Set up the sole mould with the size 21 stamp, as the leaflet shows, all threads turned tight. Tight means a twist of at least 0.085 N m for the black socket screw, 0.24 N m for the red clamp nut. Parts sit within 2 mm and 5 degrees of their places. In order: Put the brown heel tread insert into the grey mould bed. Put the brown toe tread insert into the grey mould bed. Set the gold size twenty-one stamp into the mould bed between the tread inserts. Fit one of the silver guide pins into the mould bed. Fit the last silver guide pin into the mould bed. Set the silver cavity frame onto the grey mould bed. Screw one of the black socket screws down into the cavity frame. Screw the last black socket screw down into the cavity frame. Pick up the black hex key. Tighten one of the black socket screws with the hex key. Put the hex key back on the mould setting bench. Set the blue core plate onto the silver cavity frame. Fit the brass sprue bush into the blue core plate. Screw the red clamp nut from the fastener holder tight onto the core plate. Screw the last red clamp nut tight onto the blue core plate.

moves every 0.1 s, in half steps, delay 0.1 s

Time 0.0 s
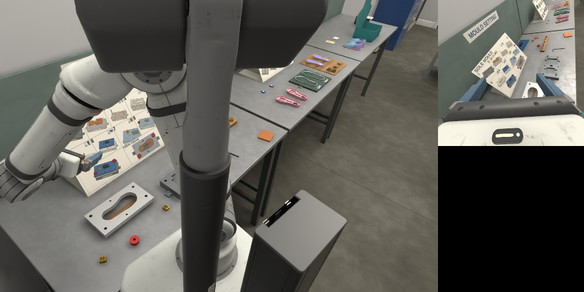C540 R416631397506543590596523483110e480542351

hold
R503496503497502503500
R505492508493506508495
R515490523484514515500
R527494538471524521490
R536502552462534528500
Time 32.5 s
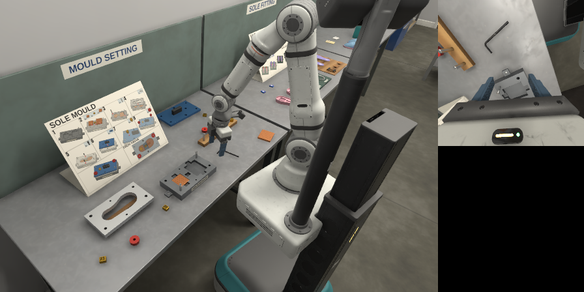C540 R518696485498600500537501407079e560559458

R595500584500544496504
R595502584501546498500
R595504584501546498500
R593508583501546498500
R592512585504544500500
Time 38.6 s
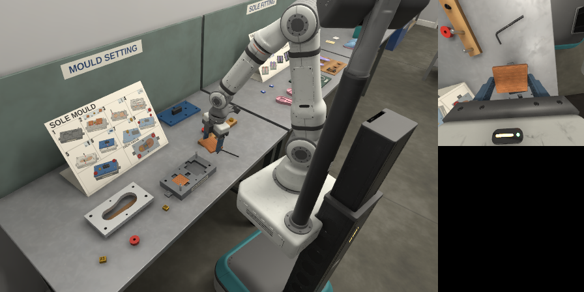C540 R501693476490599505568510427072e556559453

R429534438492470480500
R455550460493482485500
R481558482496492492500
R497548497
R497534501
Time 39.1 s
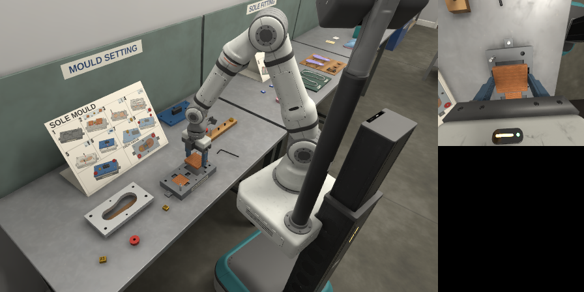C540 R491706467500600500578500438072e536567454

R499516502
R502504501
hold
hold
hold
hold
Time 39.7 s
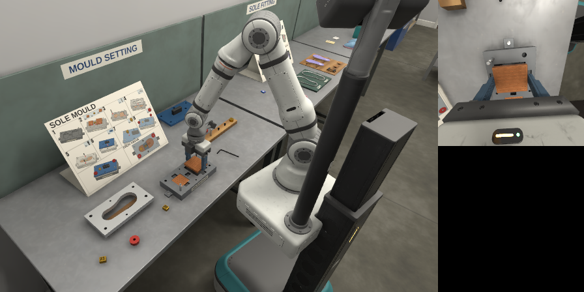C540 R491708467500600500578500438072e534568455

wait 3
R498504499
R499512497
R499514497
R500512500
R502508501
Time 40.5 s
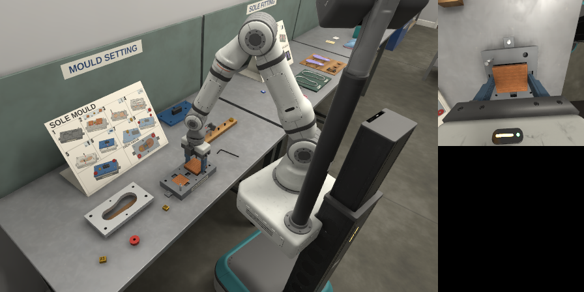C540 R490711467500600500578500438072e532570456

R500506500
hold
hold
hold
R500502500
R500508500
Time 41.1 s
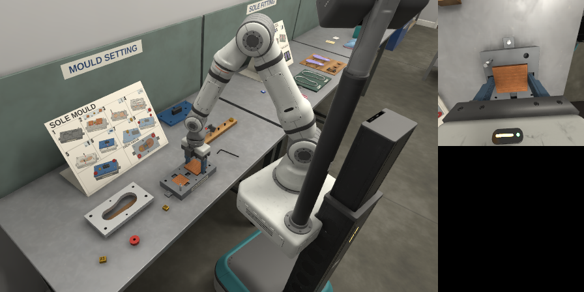C540 R490712467500600500578500438072e530571456

R500510500
R500508500
hold
hold
hold
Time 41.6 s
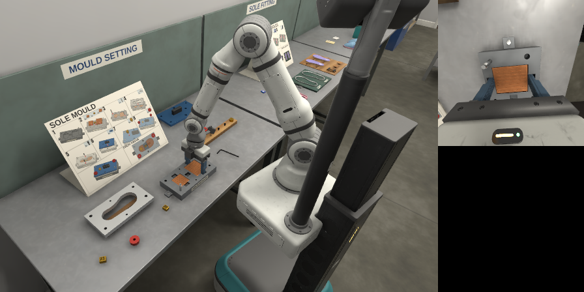C540 R490714467500600500578500438072e529572456

R500502500500500500510
R500502500500500500505
hold
hold
R500494500
R500480500
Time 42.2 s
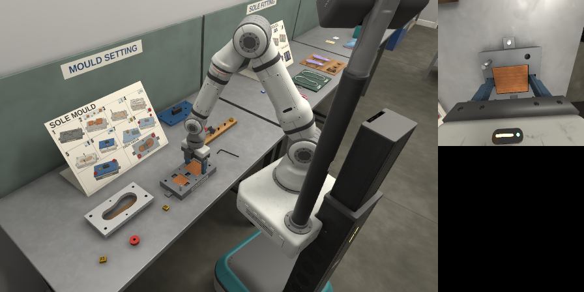C540 R490714467500600500578500438077e529572456

R500462511501504503500
R500444528504512508500
R500438558505524517494
R500442587507536526500
R502452610510544529486
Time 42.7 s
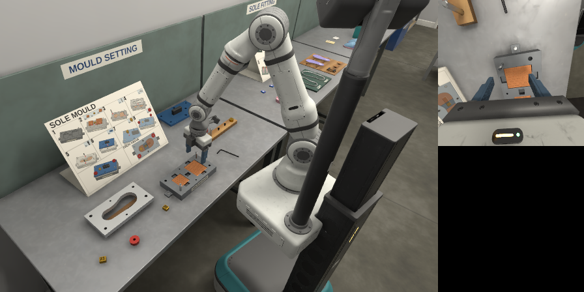C540 R490701478489599504566511426071e543564458

R501462618511546528500
R502472622509546522490
R505478630506546517500
R507484635502546511491
R509488636499546508500
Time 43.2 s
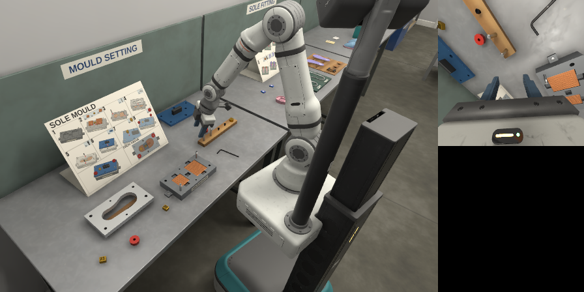C540 R491693511475595518527525407044e550563467

R509496636498544506494
R509502636498542506500
R510508634495542502500
R509516631491540497500
R511526626483536489500
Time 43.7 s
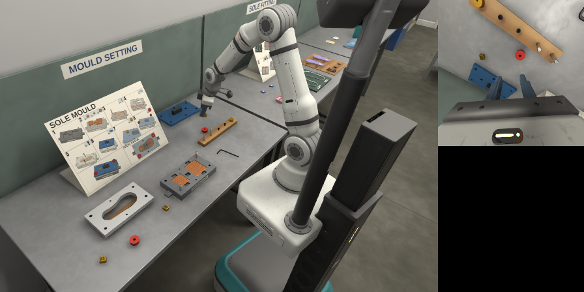C540 R494695550482596521486519403038e547572484

R514538618474534484500
R514550601471530481497
R510560576473522481500
R506558547480514486500
R504546523490508492500
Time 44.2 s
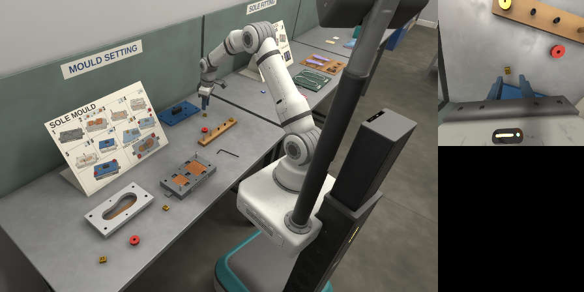C540 R497708570499600501467501406035e539593507

R502526505
R500510500
hold
hold
hold
hold
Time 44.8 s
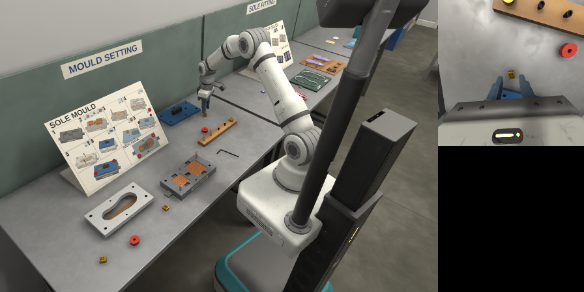C540 R497711571500600500466500406035e538596509

R498488493
R494476483503498503500
R483466460510498508500
R472462432515496512500
R462464407517494513500
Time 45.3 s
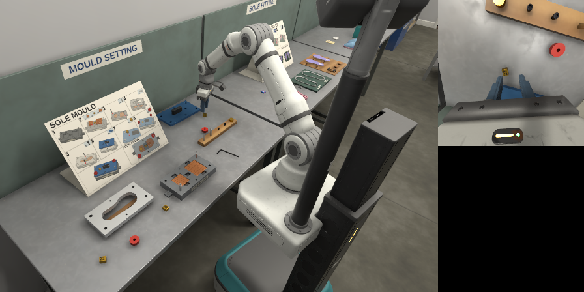C540 R493705563495600507467504406035e539587501

R456470390518492515500
R454476383515492516500
R455480381511490517500
R453484380508488514500
R452486378504488512500
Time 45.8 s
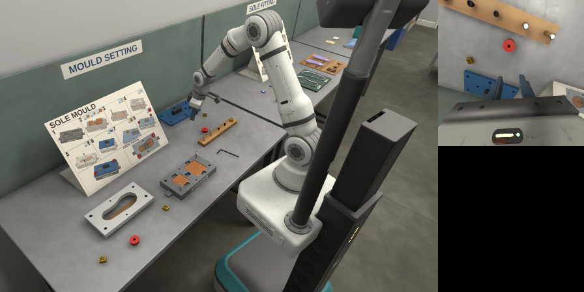C540 R481699532480596518475513404035e539573480

R452488376502488511500
R454490376499486508500
R455492374498484506500
R455494374496484505500
R455496374495484502500
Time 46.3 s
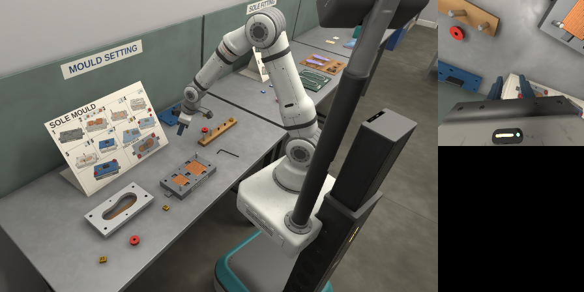C540 R468696496470594515487511401035e538568464

R455496374495482502500
R454498372495482502500
R456500373493482502500
R456500373494484500500
R454502372494484500500
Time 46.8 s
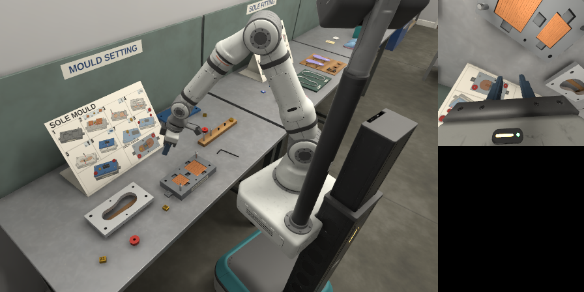C540 R456696462468594506503507400035e534568451

R454502372495484502500
R456502373495484502500
R455504374494486500500
R456506373494486498500
R456508373495488496500
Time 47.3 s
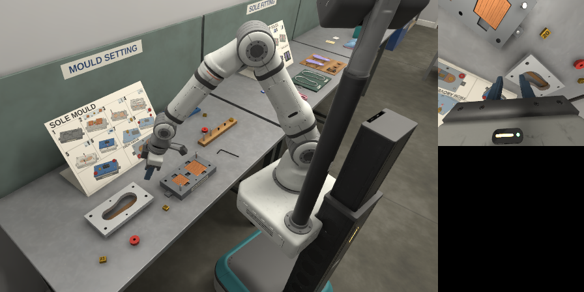C540 R444697429467595498516503401035e527572437

R457508373496488494500
R457510375495490492500
R459512376496492488500
R460514377499492485500
R462518377501494481500
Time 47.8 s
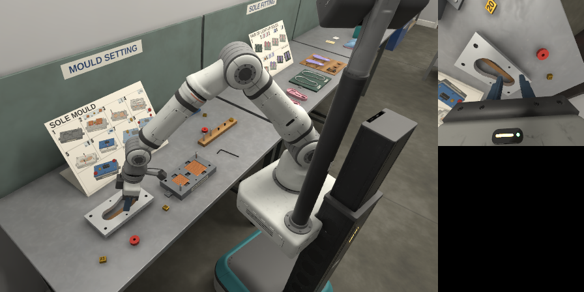C540 R434700399477597494523499403035e516583422

R464522380503494480500
R465528382504496478500
R470532397506498477500
R477536417508498479500
R485532448505498487500
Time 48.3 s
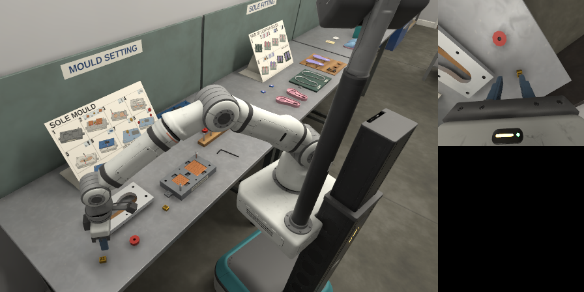C540 R425709369498600500526500403035e503607405

R493526474502500494500
R496514492
hold
hold
hold
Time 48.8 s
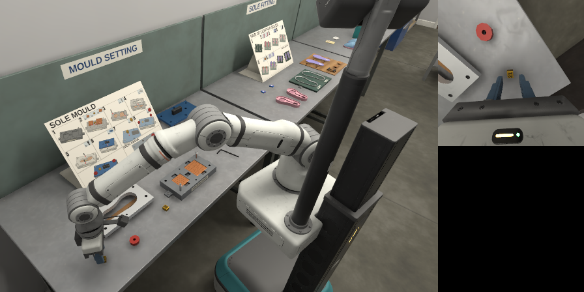C540 R425711367500600500526500403035e501613402

hold
R498506499
R497516501
R499526502
R499530502
R500524500
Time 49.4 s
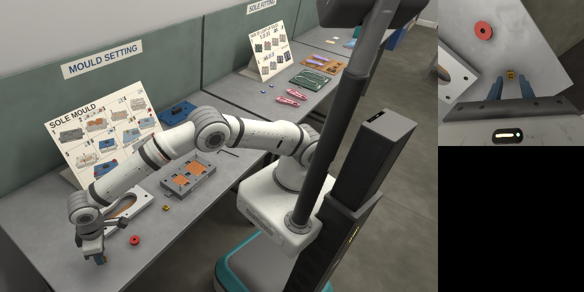C540 R424715367500600500526500403035e500615402

R500514500
R500506500
hold
hold
R500500500500500500465
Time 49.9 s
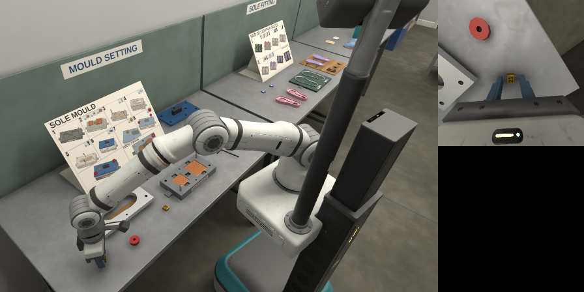C540 R424718367500600500526500403035e499617402

hold
hold
hold
hold
hold
hold
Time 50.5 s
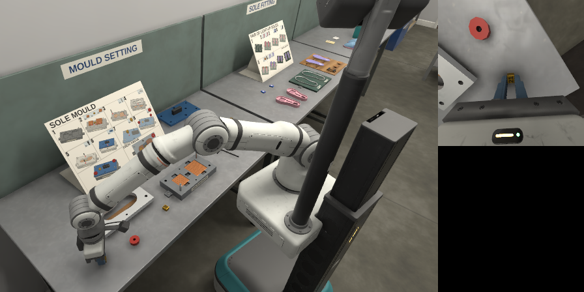C540 R424718367500600500526500403015e499617402

hold
R502486501
R502470505499498502500
R508452518494494511500
R517442534490490520500
R531442554491486529500
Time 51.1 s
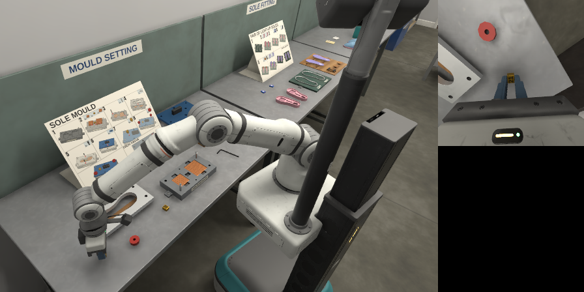C540 R426709371492600496530499405015e504604406

R539450572492480533500
R551460587494476532500
R559466599500476528500
R565474605508476520500
R568480609511476510500
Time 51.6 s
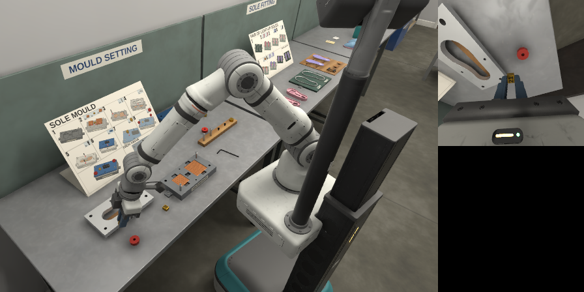C540 R440699394468594489549507413015e522578421

R570486609514478503500
R570490611515480499500
R570496611515480499500
R572500612516482497500
R574504611516484491500
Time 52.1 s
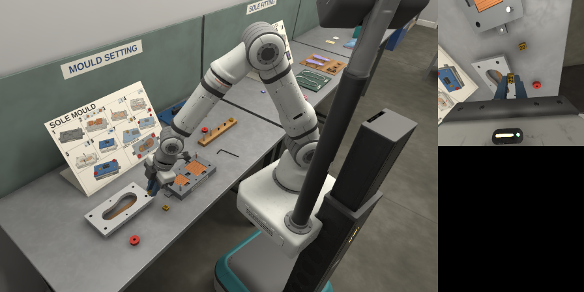C540 R459696423467594495564518426015e535567434

R574510611515484482500
R576518611512484473500
R576526607509488465500
R567534591504490465500
R553540571501494468500
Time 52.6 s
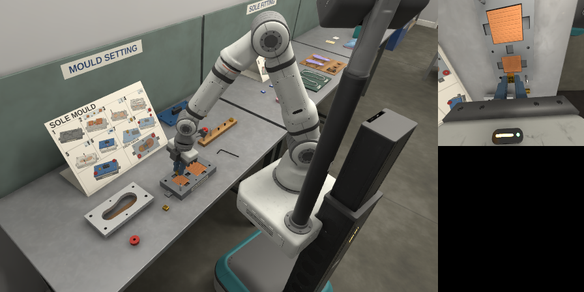C540 R478701451490599500577508436015e536566446

R533538544499496478500
R516532521500498489500
R506518507
hold
hold
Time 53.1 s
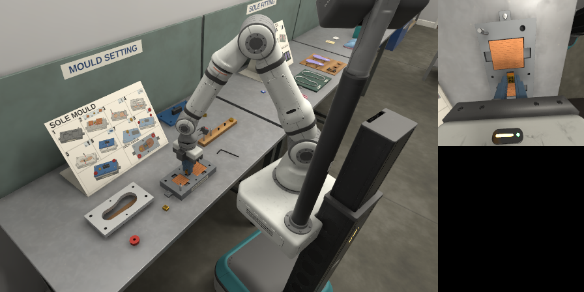C540 R483708457500600500578500438015e531570450

hold
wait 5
R500508500
R498514499
R497516501
R500512500
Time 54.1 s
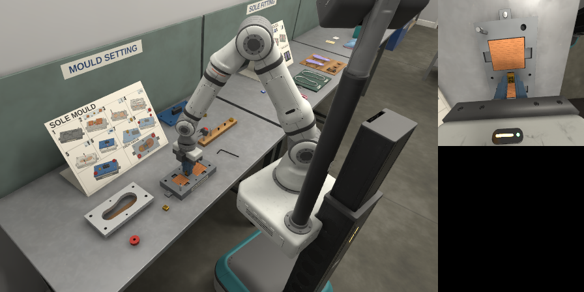C540 R483710457500600500578500438015e529571450

hold
R500504500
hold
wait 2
R500502500
R500506500
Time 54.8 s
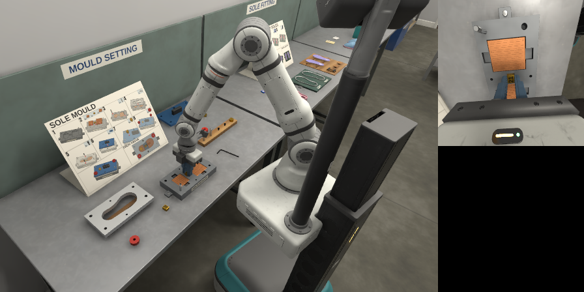C540 R483711457500600500578500438015e528572450

R500506500
hold
hold
R500500500500500500510
R500500500500500500509
hold
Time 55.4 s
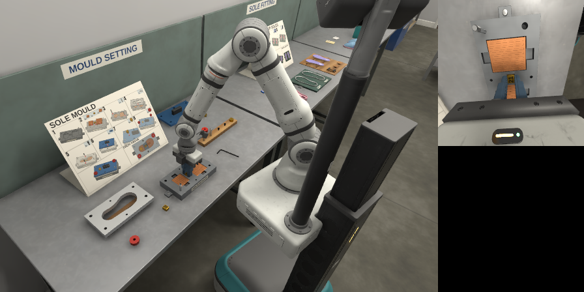C540 R483712457500600500578500438017e527572450

hold
R500498500
R500488500
R501476503501502503500
R503462516503512510500
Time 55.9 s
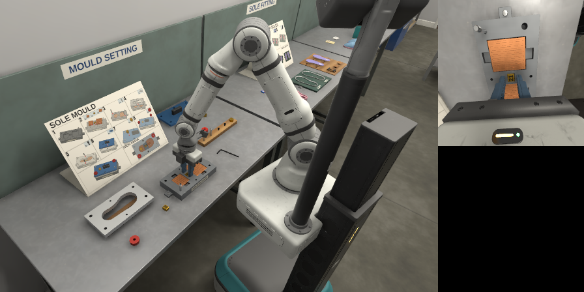C540 R483709457498600500577501437024e529571450

R505454534502526518500
R508454554501542526500
R511460573502556530500
R514468582501564526500
R519474588497568520500
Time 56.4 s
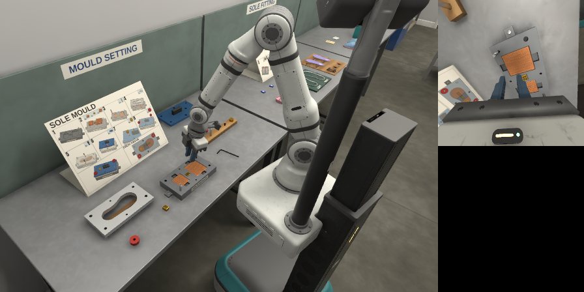C540 R485699472479598506545515412024e545563454

R520482591495570513500
R523486594492572510500
R523490594490572509500
R525496594489572507500
R527502593489570502500
